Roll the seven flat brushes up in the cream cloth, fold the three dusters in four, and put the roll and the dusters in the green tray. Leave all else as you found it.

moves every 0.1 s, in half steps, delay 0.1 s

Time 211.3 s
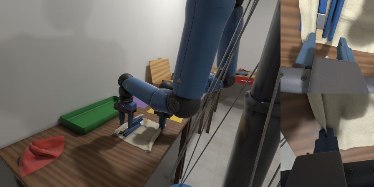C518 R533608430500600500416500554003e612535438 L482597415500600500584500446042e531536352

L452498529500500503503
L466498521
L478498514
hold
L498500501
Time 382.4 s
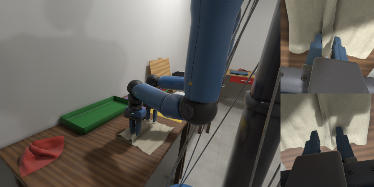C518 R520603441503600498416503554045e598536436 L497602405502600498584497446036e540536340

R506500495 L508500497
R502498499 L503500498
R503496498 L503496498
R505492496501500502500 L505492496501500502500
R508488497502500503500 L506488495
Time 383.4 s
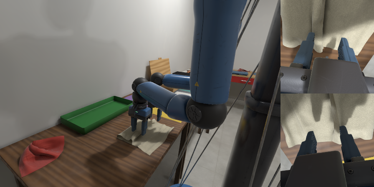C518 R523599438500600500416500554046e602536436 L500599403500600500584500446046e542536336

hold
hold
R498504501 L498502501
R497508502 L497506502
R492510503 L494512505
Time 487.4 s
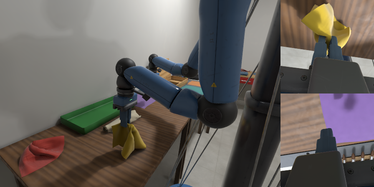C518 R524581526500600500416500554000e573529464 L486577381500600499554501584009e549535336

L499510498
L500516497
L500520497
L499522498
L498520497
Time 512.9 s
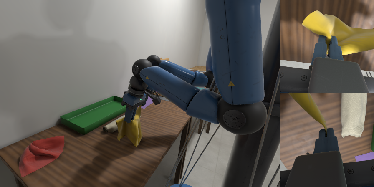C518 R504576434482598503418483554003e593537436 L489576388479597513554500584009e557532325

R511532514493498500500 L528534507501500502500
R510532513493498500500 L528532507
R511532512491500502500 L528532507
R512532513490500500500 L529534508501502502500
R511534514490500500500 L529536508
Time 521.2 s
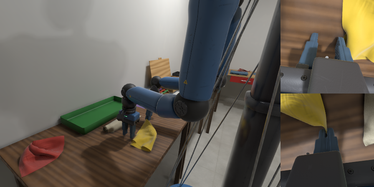C518 R514605446481594471416500555003e598536435 L488608408500600500584500446035e536537346

L509506496
L511504494
L512500493
L514500492
L516500491
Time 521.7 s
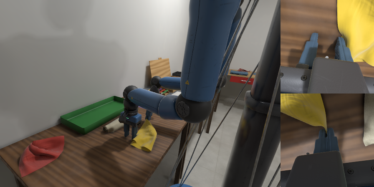C518 R514605446481594471416500555003e598536435 L490609407500600500584500446035e537537344

L517500490
L516500488
L514500489
L514498492
L511500494
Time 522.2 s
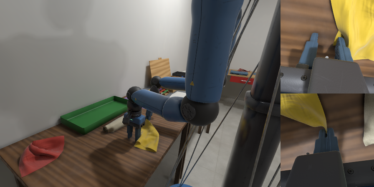C518 R514605446481594471416500555003e598536435 L495609404500600500584500446035e540536340

L506500495
hold
hold
hold
L502500499499500498494
L504500499498500497487
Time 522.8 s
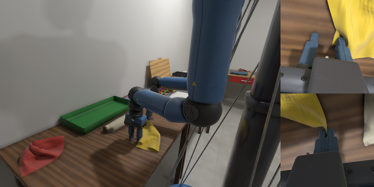C518 R514605446481594471416500555003e598536435 L496609403500600500584500446035e541536339

L508500497498500497500
L511500494496500495480
L511500494496500495500
L511500494496500495492
L511500494498500494500
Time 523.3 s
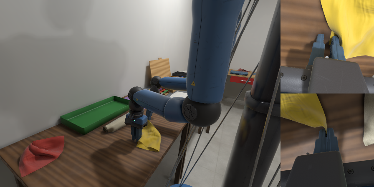C518 R514605446481594471416500555003e598536435 L498609402503600497584496446015e541536339

L511500494498500494493
L509500496496500495500
hold
L502500499499500498500
hold
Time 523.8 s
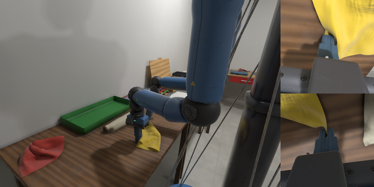C518 R514605446481594471416500555003e598536435 L500609401507600495584491446000e540536339

hold
hold
L500502500
L500506500
L500506500
L502506499
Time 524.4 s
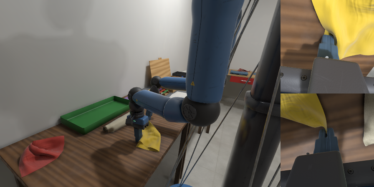C518 R514605446481594471416500555003e598536435 L501610401508600494584490446000e540536340

R500500500
L502504499499500498510
L502502499499500498507
L503502498500500500510
L505502496
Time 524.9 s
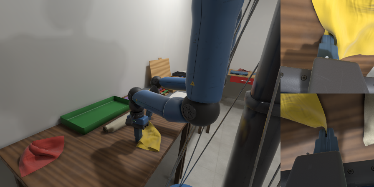C518 R514605446481594471416500555003e598536435 L501610401508600494584490446000e540536340

L506502495500500500515
L508502494
L508502494499500498511
L506502495
L506502495500500500505
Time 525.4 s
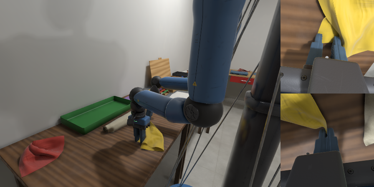C518 R514605446481594471416500555003e598536435 L502610400508600495584490446020e541536338

L506502495
hold
L503504498
hold
L502502499
hold
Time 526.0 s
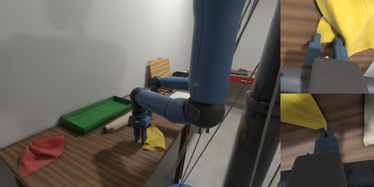C518 R514605446481594471416500555003e598536435 L503610400508600495584491446025e542536337

hold
L500498500502500503500
L500498500505498506505
L500498503505498506500
L498498504502500506511
L496500505501500504500
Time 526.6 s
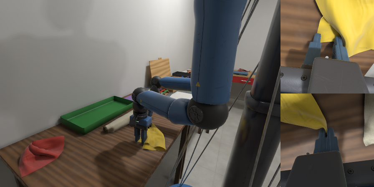C518 R514605446481594471416500555003e598536435 L503609400503600498584496446025e543536335

L495500506502500503516
L496500505502500503500
L498502504502500503500
hold
L500504500
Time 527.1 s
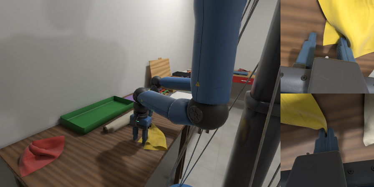C518 R514605446481594471416500555003e598536435 L502610401501600499584499446041e543536335

hold
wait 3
L500504500
L500506500
hold
L500504500
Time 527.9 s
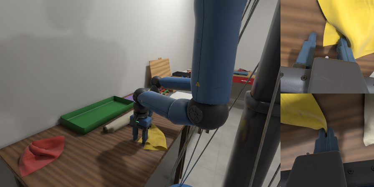C518 R514605446481594471416500555003e598536435 L502610401501600499584499446041e543536335

hold
L500504500500500500492
hold
hold
hold
L498504501501500502491
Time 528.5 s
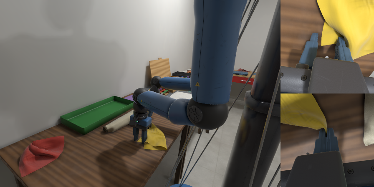C518 R514605446481594471416500555003e598536435 L502610401501600499584498446033e543536335

hold
L500504500501500502490
L500502500498500501490
hold
hold
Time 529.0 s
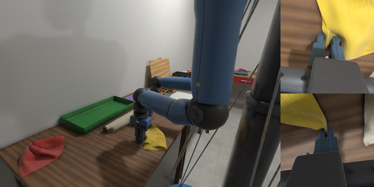C518 R514605446481594471416500555003e598536435 L502610401501600499584499446014e543536335

L499504498501500502494
hold
L500504500500500500494
hold
hold
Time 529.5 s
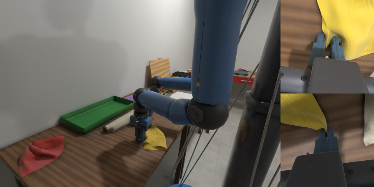C518 R514605446481594471416500555003e598536435 L502610401501600499584499446015e543536335

hold
hold
hold
L499504498500500500495
hold
hold
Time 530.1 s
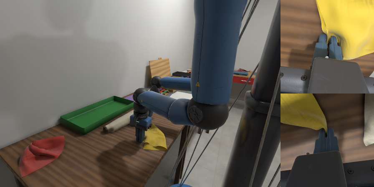C518 R514605446481594471416500555003e598536435 L502610401501600499584499446007e543536335

L500506500
hold
L500504500
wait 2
R500498500502500499500 L497498500
R499494498 L494492499
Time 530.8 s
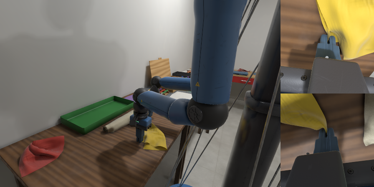C518 R514605446481594472416500555003e598536435 L502610401501600499584499446003e543536335

R499488498503500498500 L489484498501500502500
R499486498505500496500 L487476500
R499484496505500496500 L486470498
R496480495503500498500 L483468498500500503500
R496478495504500499500 L482468496501500504500
